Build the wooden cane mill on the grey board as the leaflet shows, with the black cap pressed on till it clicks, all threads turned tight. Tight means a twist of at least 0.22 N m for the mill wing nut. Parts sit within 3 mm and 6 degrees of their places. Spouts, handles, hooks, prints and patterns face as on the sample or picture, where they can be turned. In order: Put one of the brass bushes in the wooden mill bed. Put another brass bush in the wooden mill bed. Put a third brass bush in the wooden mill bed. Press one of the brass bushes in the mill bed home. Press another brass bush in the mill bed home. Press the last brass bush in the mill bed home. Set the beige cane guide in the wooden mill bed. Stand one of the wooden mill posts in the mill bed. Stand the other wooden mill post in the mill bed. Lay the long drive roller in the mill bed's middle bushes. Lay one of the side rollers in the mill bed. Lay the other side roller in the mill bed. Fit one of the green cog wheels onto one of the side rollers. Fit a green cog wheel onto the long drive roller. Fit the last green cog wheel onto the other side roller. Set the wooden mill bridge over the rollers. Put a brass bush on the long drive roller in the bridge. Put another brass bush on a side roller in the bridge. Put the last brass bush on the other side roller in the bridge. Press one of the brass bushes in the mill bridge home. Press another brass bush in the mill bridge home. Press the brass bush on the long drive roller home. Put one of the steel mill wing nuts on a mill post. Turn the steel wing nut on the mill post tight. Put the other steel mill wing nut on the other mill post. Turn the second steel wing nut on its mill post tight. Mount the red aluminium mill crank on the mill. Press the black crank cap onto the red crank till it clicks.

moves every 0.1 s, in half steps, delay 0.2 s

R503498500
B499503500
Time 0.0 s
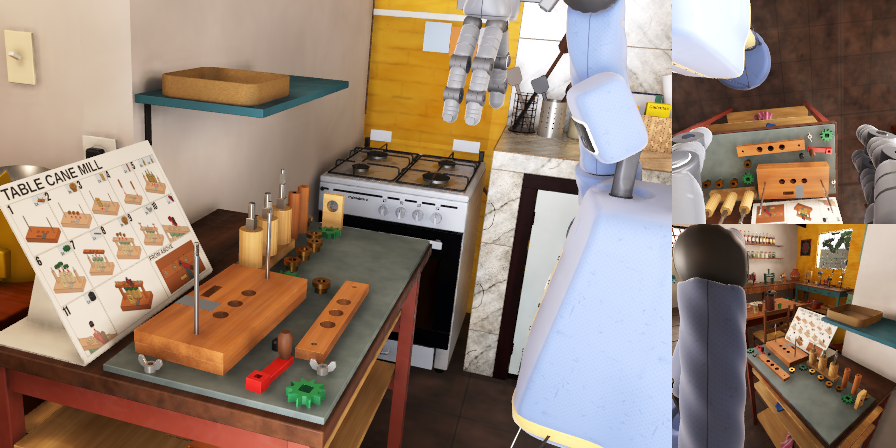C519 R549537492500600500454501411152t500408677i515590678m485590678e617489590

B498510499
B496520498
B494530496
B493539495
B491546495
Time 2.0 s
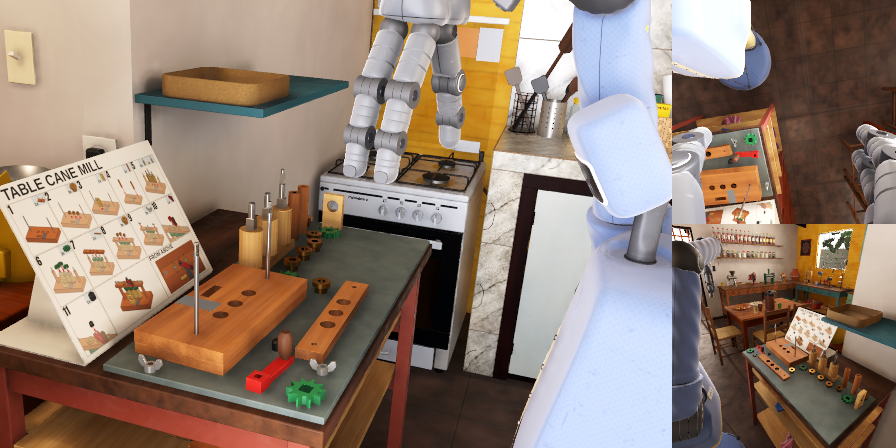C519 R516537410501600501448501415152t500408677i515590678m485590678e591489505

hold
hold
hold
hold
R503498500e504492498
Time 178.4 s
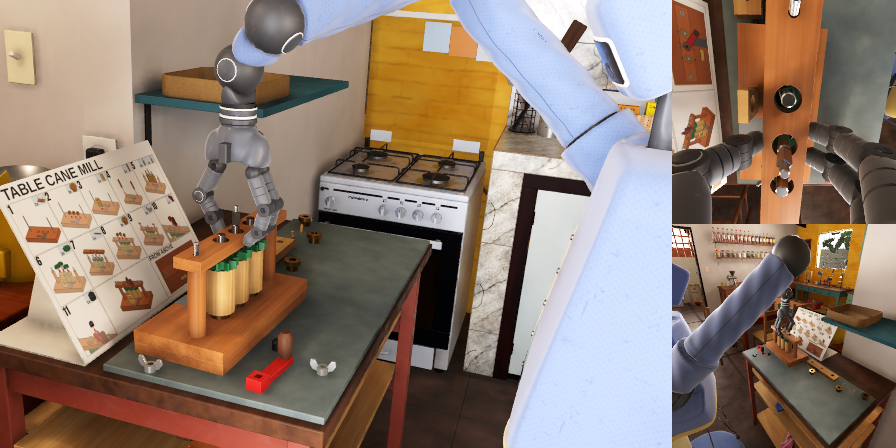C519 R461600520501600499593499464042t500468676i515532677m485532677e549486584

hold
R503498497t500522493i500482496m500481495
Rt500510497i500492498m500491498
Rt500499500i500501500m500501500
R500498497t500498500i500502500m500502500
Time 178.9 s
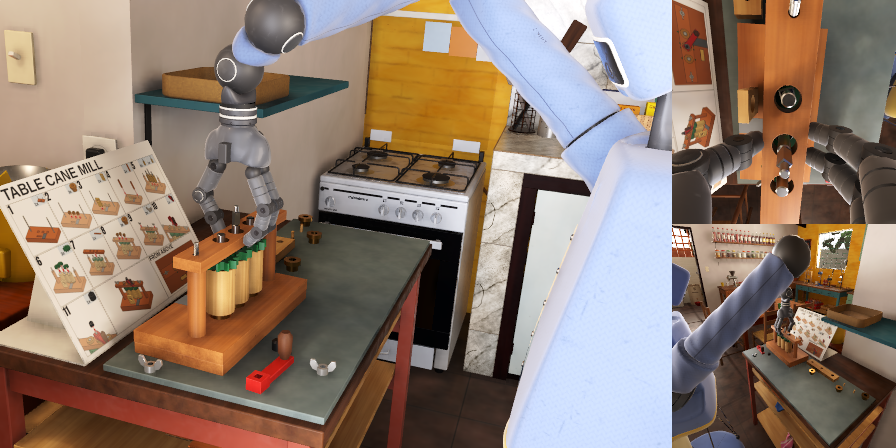C519 R461600520501600499593499464042t500468676i515533677m485533678e549486584

Rt500498500i500503500m500503500
Rt500497500i500503500m500503500
hold
Rt500497500i500501500
Ri500501500m500501500
R500486497t500498500
R501468498
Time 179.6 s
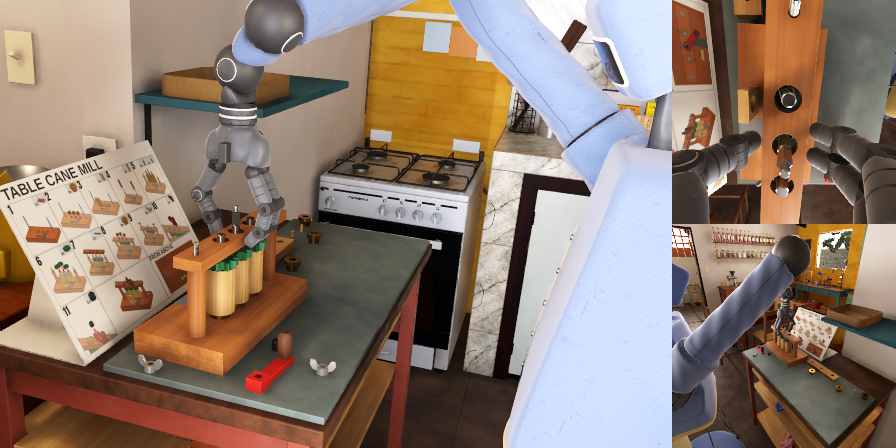C519 R461600520501600499593499464051t500463676i515537678m485537678e549486584

R512456517503504500500
R524456543502512501500
R537464571502518501500t500499501
R547476592502524501500e562492563
R553488597502526501500m500501500e566498568
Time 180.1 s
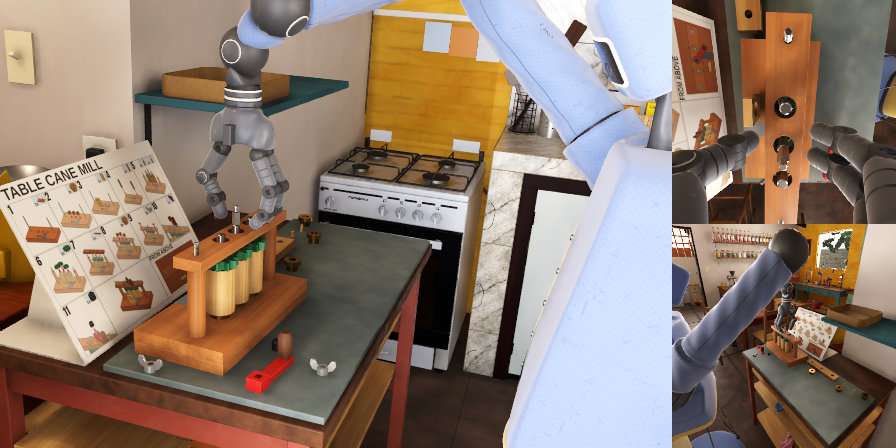C519 R463592524500600500592500460053t500461676i515537678m485537678e555482586

R556498594502526501500e563506571
R556516589501528498500e557518572
R557532585501530498500e552528573
R548550580501534498500e540538571
R537564579501538498500e528544567
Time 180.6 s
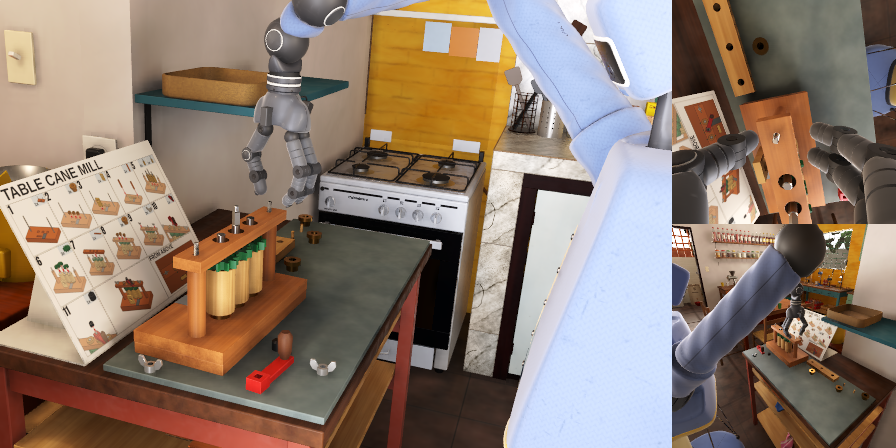C519 R477590551498600500579501438055t500460677i515537678m485538678e573483606

R520574578500544497500e514552563
R504580575500550500500e502558555
R493580572501550498500e492560548
R492580568501548498500e487560541
R491568552500538500500e489552532
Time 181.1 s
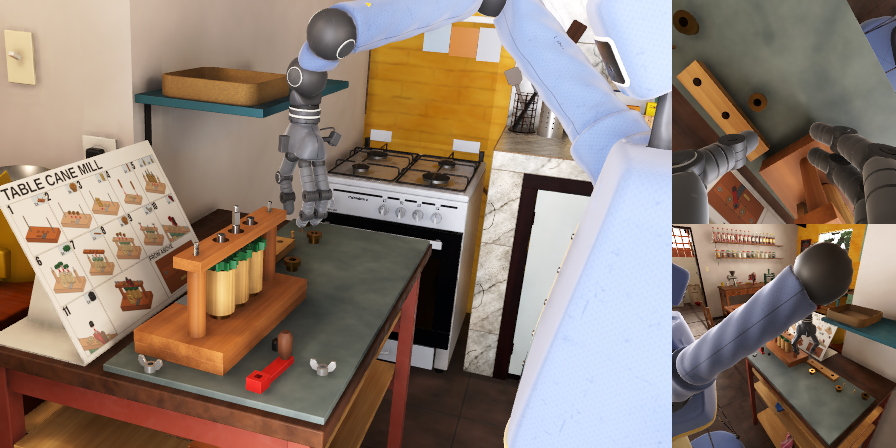C519 R485609573499600500549500413055t500460677i515537678m485538678e580495624

R495556532502526501500
R497530513502512501500
R500510503
hold
R501496496
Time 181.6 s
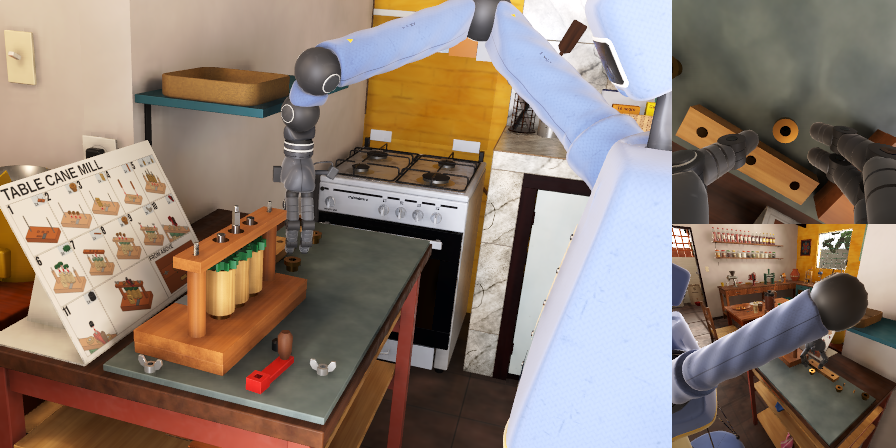C519 R483626586501600500520500402055t500460677i515537678m485538678e577507631

Rt500502500i500499501m500499501
R500514497m500499500
R500534497t500509498i500494499m500493499
R500544497t500503500i500496500m500496500
R500542497t500509498i500493499m500493499
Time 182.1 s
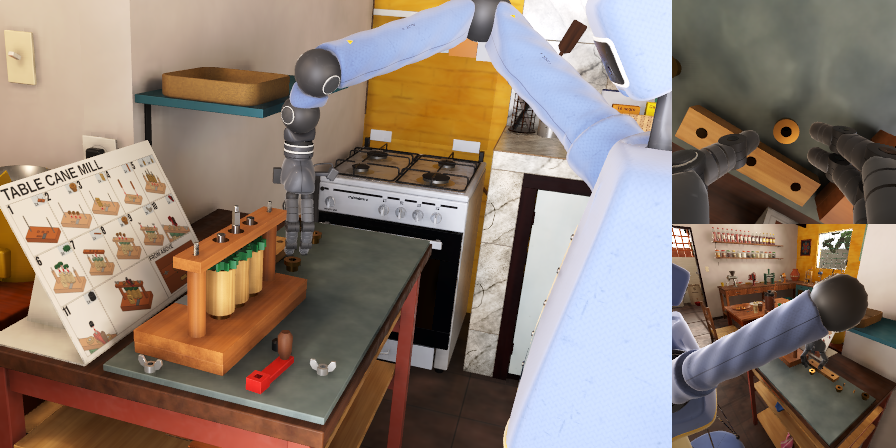C519 R483628586500600500521500402053t500462677i515537678m485538678e577508632

R501524496t500499501i500500501m500500501
R503508497i500501500
Rt500496501
Rm500501500
Rt500502500i500499500m500497500
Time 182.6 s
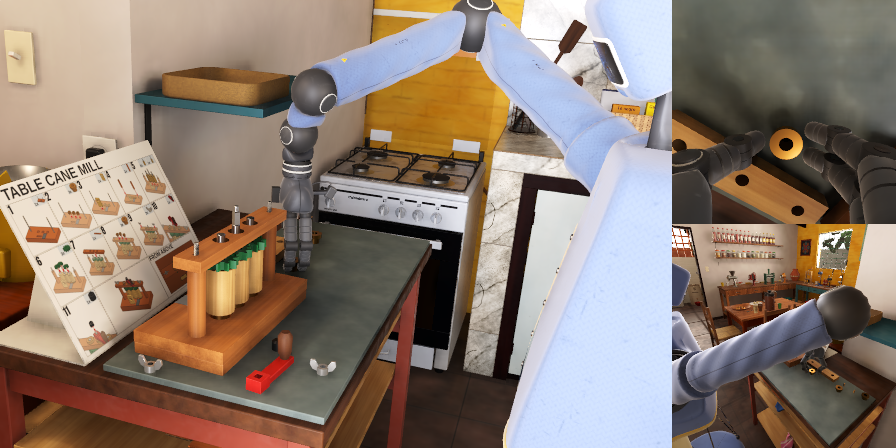C519 R483637586500600500521500402043t500467676i515532678m485533678e574513634

Rt500511500i500490500m500489500
Rt500512500i500488500m500487500
Rt500511500i500488500m500493500
Rt500505500i500495500m500499499
Rt500507497i500497498m500493497
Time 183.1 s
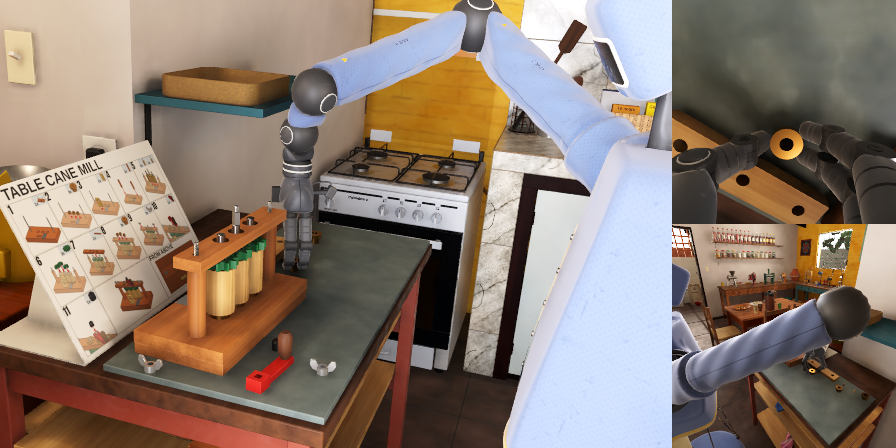C519 R483637586500600500521500402027t500475677i515524678m485524679e574513634

Rt500515494i500490496m500485495
Rt500516493i500488495m500485495
Rt500517493i500487496m500484495
R501482496t500517493i500487496e501490496
R501462496t500517493m500483495e508478491
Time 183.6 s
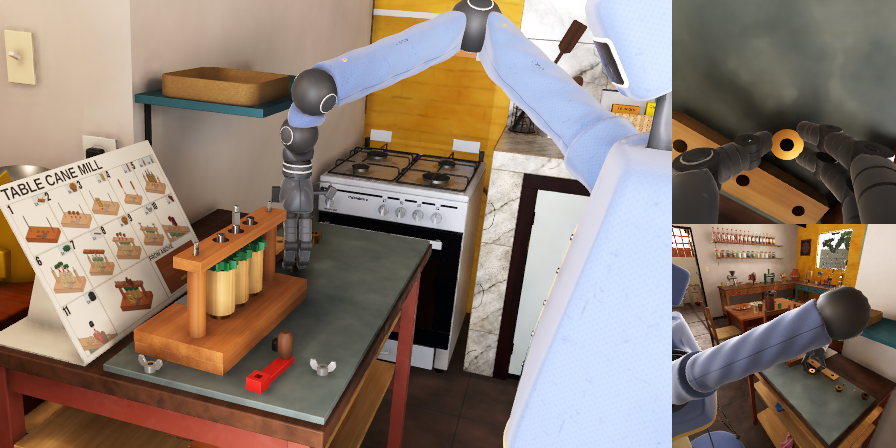C519 R483637586500600500521500402023t500477676i515523677m485523678e574513634

R500438484500498500500t500518492i500487495m500483494
R498418470499494502500t500519492i500486495m500482494
R496404461500492503500t500521491i500484494m500480493
R494398457500492503500t500523490i500482494m500479492e514450470
R491400454499492502500e509450466
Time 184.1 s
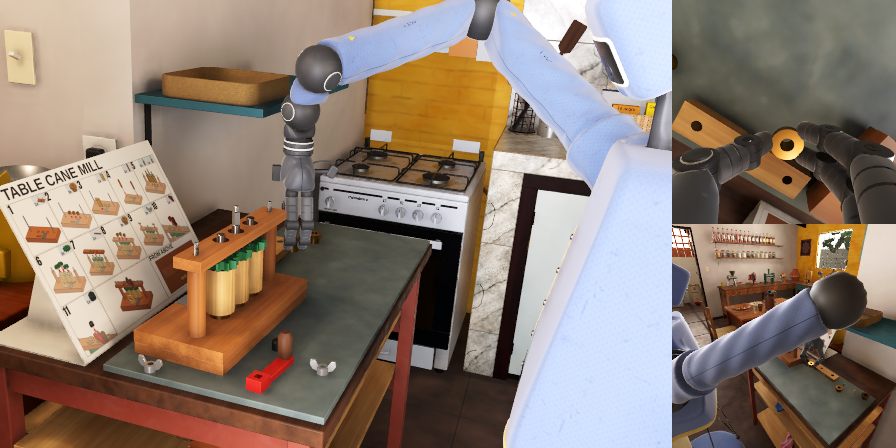C519 R482622582499600500523500403022t500478676i515522677m485523678e577506631

R488398452497492500500e505452463
R483402445496492499500i500482493e494456457
R476408434497490497500e487450443
R471422425498490499500e480436422
R465432416498490499500e473444419
